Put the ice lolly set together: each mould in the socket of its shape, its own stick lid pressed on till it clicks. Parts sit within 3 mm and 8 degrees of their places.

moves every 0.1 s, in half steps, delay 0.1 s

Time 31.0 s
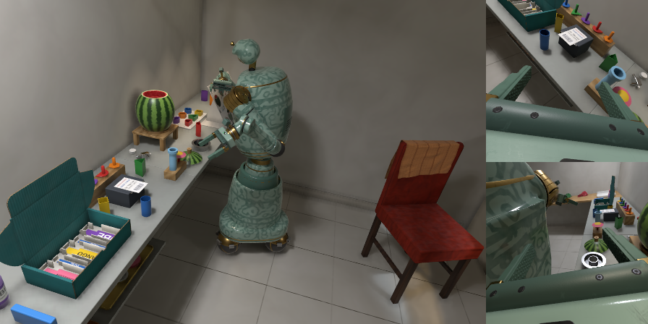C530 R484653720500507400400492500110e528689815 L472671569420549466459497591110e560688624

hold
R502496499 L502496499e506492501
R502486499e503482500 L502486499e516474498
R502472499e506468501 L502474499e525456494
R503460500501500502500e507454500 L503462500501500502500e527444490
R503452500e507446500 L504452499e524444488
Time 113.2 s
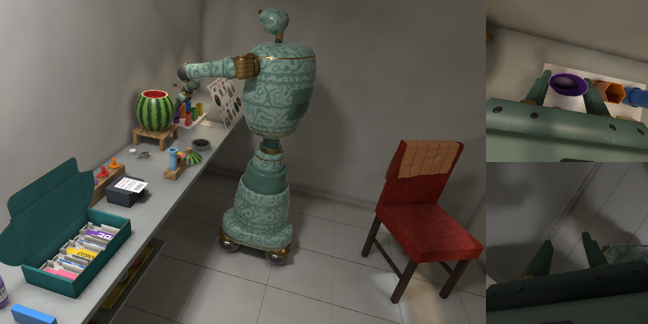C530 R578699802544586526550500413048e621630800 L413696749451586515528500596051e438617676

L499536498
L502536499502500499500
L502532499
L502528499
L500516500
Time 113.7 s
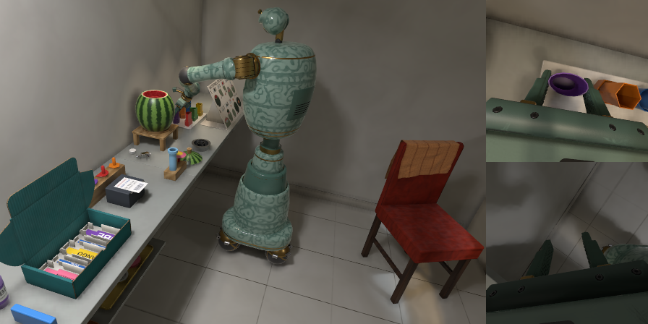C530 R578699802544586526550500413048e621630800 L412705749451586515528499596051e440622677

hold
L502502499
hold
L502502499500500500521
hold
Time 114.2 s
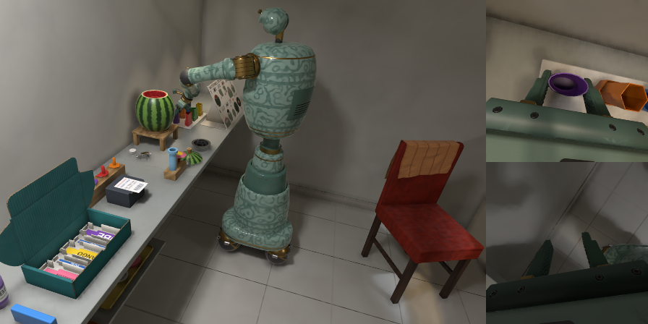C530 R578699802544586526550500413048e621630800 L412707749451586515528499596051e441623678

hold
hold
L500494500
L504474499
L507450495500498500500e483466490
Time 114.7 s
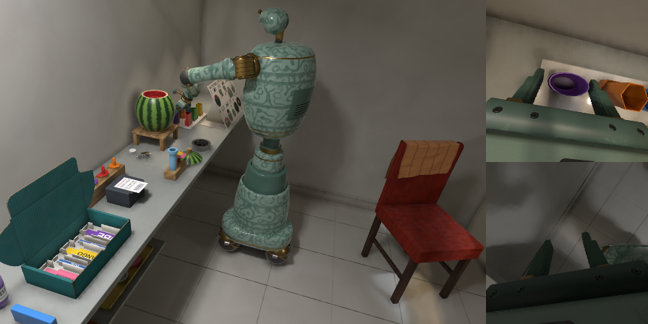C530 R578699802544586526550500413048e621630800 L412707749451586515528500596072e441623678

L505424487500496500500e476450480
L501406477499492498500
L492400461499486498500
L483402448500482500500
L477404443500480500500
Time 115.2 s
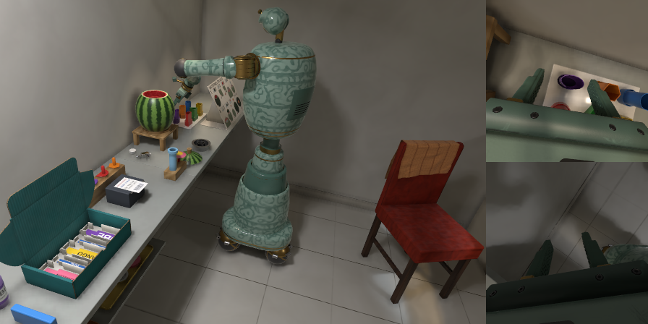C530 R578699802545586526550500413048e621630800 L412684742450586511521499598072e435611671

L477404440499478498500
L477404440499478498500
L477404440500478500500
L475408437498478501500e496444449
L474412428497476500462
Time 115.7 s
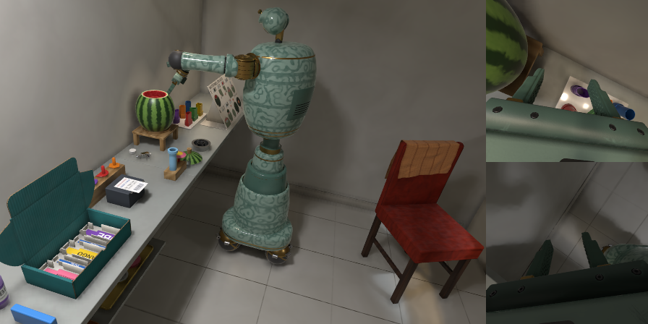C530 R578699802544586526550500413048e621630800 L407659727449586502503499600072e431597656

L470424419499476498500
L467436411500476500500
L464454401500476500500
L462468394497476500500
L463484396497476500500
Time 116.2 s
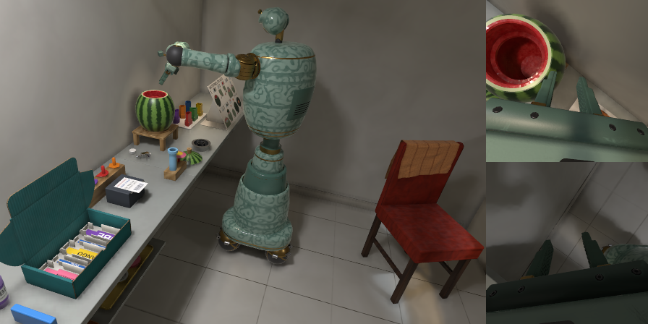C530 R578699802544586526550500413048e621630800 L398642704449586492482499598034e432589639

L464494403498478501500
L472500422500484500500
L482500447500490500500
L492500474
L497500492
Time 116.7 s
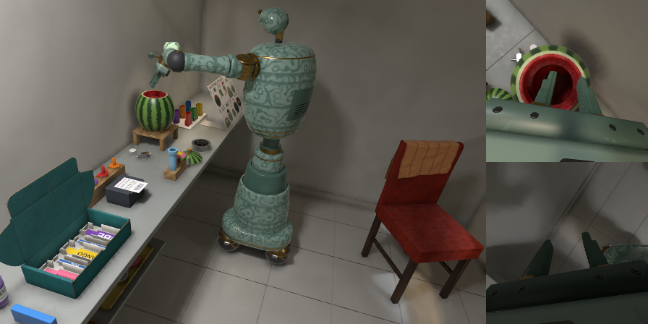C530 R578699802544586526550500413048e621630800 L391641684451586484468499595034e436591623

hold
hold
hold
B499503501
B497508502
B495513504
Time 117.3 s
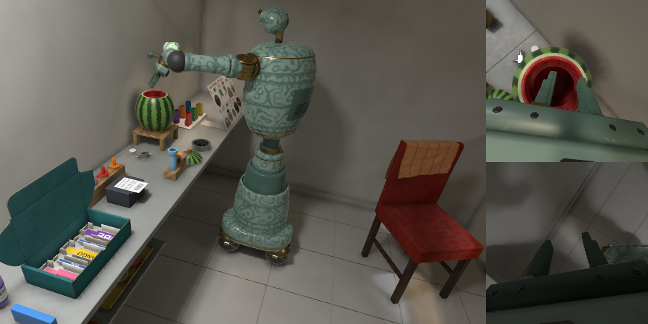C530 R577699802544586526550500414048e621630799 L390641683451586484467500595034e436591622

B493518506
B490524508
B488528509
B487532510
B486536511
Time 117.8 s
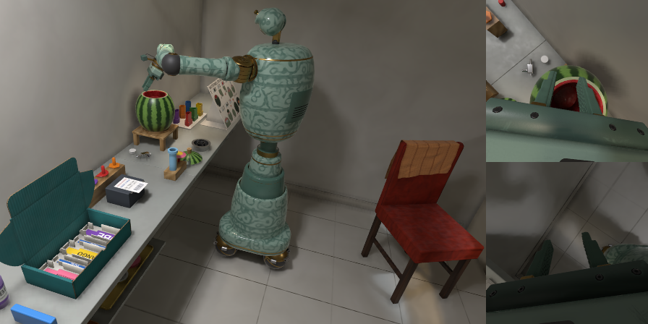C530 R569699790544586527553500415048e614630790 L385641666452586482465500594034e432591608

B484540512
B483542513
B482544514
B482545514
B481546514
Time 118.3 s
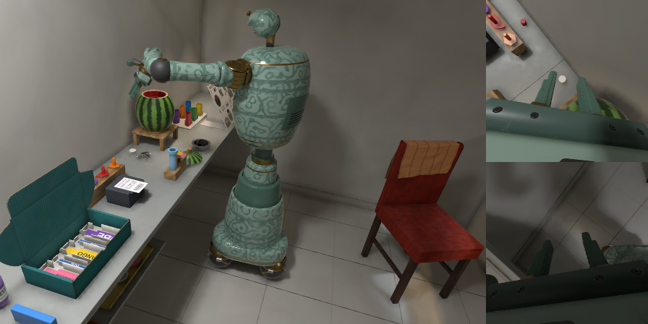C530 R554699768542586529557500418048e599630771 L377641636453586480461499592034e427591581

B481546515
B481546515
B482544514
B483542513
B484539512
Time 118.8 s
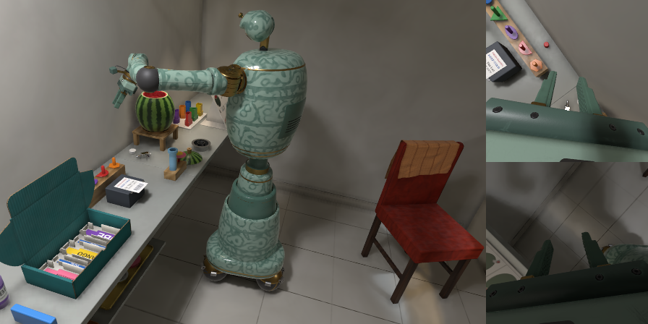C530 R539698743541586531561500421048e584630749 L369642601454586478456499590034e422591550

B486536511
B487533510
B489529509
B490524508
B492518506
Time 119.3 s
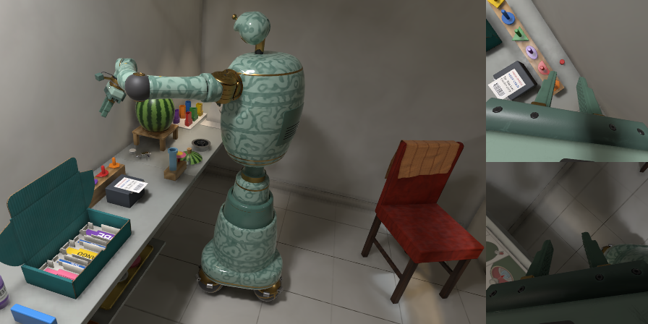C530 R529698725540586533564500423048e573630731 L365642576455586476452499588034e419591526

B495513504
B497508502
hold
hold
hold
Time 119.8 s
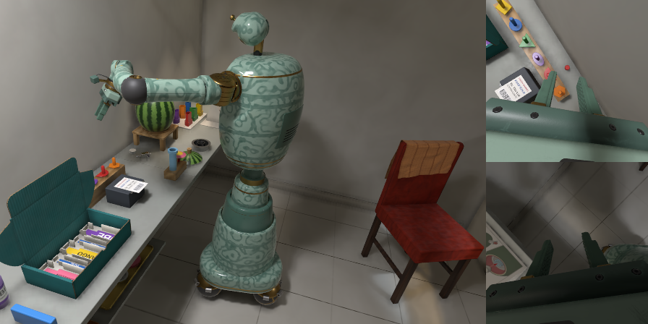C530 R527698719539586533565500424048e570630725 L364642569455586475451499587034e419591517

hold
hold
L497512478500494500500
L494528457500488500500
L490544434500484500500
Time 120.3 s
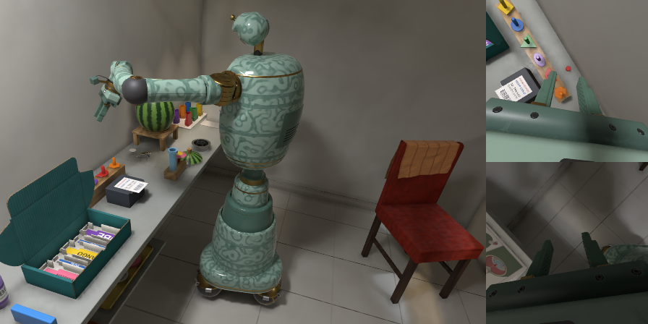C530 R527699720539586533565500424048e570630725 L363643567456586474449500586034e419591517

L486554417500480500500
L485560410500476500500
L485560410500476500500
L485560410500476500500
L486560407498476501500
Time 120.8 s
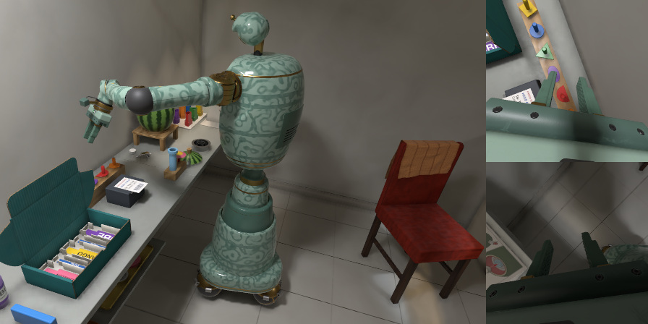C530 R527699720539586533565500424048e570630725 L359659545462586466433500574034e424596509

L486560407498476501500
L486560407500476500500
L485560410500478500500
L485560410498478501500
L486558414498478501500
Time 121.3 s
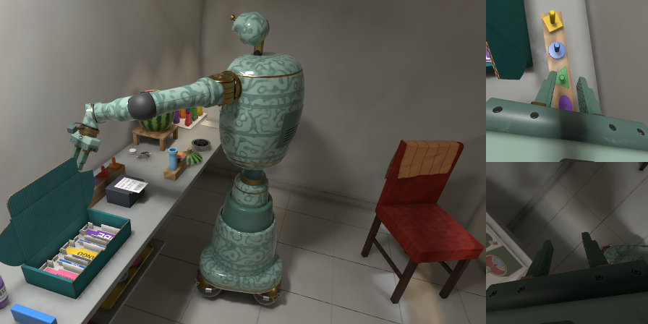C530 R527699720539586533565500424048e570630725 L355675520471586458418500557034e427600506

L488552420501478502500
L491540438501484502500
L493526459500490500500e492502513
L497512482500494500500
L499502496
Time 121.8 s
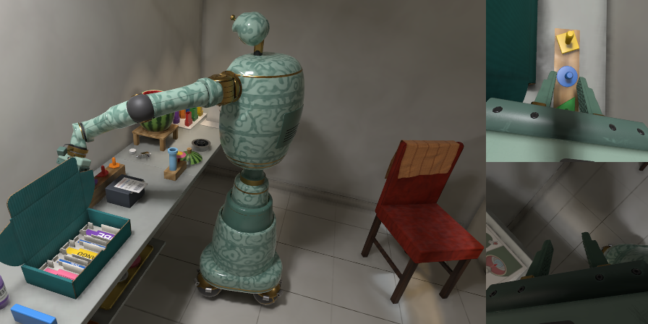C530 R527699720539586533565500424048e570630725 L353687504477586454410500544034e425603509

hold
hold
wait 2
L500498503
hold
hold
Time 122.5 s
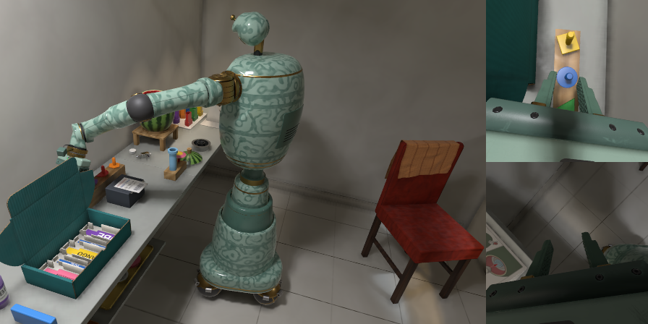C530 R527699720539586533565500424048e570630725 L353687503478586454410500543034e424603510

hold
L498518497
L493534493
L490544490500502500500
L490546490
L490540490
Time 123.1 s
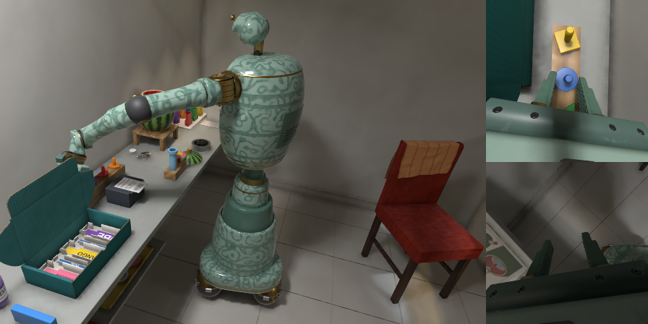C530 R527699720539586533565500424048e570630725 L351693502478586454410500544034e422606513

L491532491
L497518495
hold
hold
L500498500500500500466
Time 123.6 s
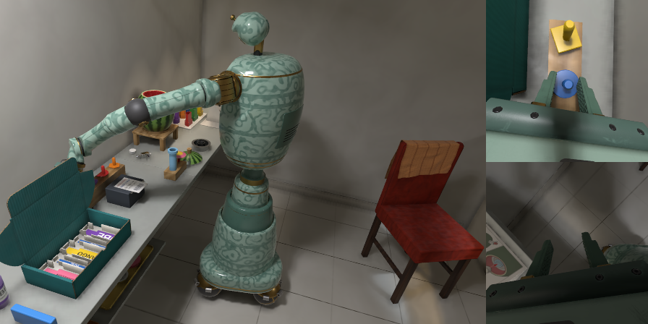C530 R527699720539586533565500424048e570630725 L349700501477586454410500544034e420610518

hold
hold
hold
L502496499
L503478500
L500454500
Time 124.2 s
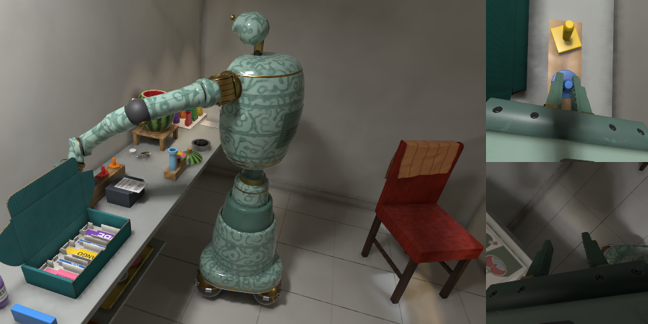C530 R527699720539586533565500424048e570630725 L349700501477586454410500544013e420610518

L500434500
L501424502
L506418513500504500500
L510416527500510500500
L518426553500520500500
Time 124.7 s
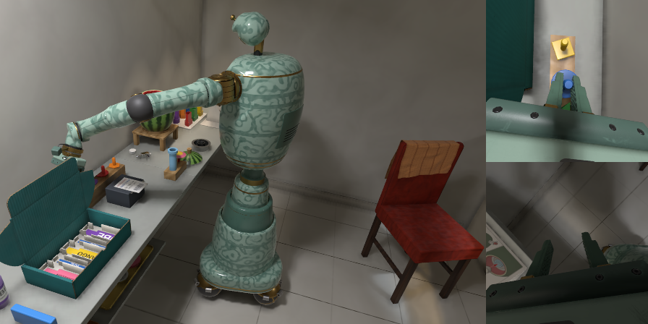C530 R527699720539586533565500424048e570630725 L350683502477586454411500545013e425603509

L523436577500528500500
L525442588499532498500
L526444589499532498500
L527444591500532500500
L527444591502534499500
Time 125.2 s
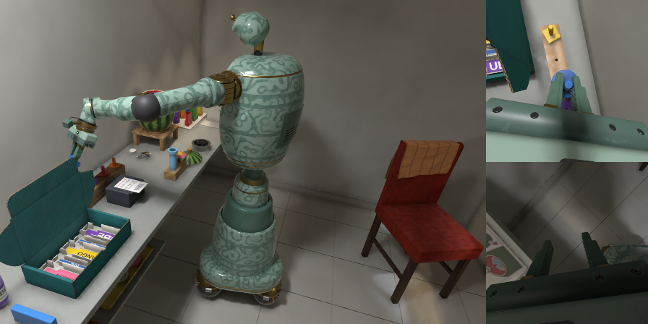C530 R527699720539586533565500424048e570630725 L356665521466585461425500566013e431599501

L527444591500534497500
L527442591499532498500
L529442592500532500500
L529444592502534499500
Re500500500 L529444592502534499500e482482520
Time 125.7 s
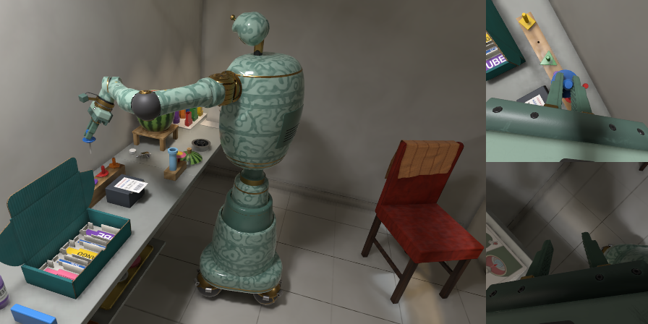C530 R527699720539586533565500424048e570630725 L363649545455585473448500585013e431597502

L529442592502534499500
L529442592500534500500
L530444591499532498500
L530442591499532498500
L529442590502532499500
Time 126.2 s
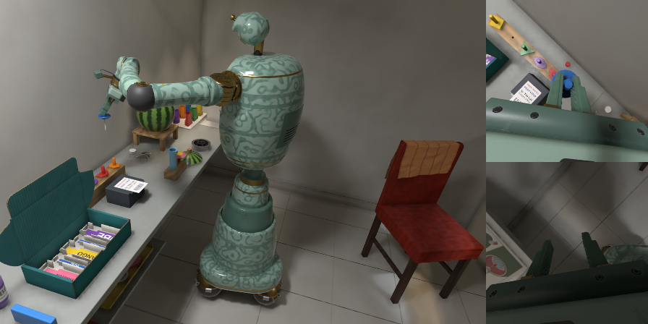C530 R527699720539586533565500424048e570630725 L370634569449585488477500597013e425592509

L530444587502532499500
L527448579500530500500
L521460561500524500500
L513472542502516499500e492478520
L508486521
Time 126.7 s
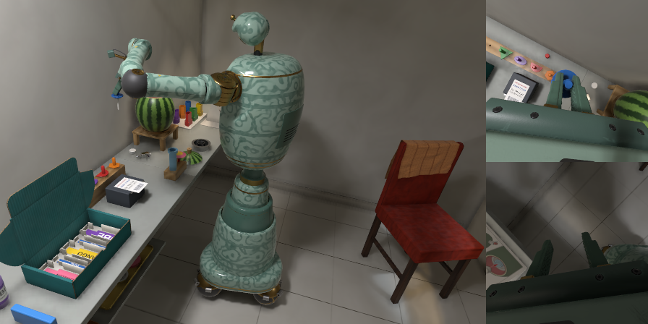C530 R527699720539586533565500424048e570630725 L377620590448586501504501600013e419586519

hold
hold
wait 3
L500500497
hold
hold
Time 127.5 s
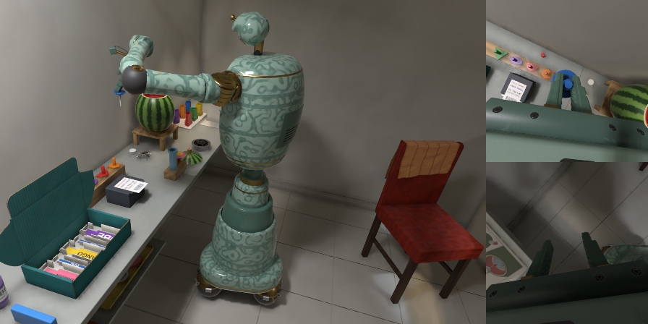C530 R527699720539586533565500424048e570630725 L378619593449586504507500600013e418584521

hold
B501498498
B504494494
B508488487
B512481480
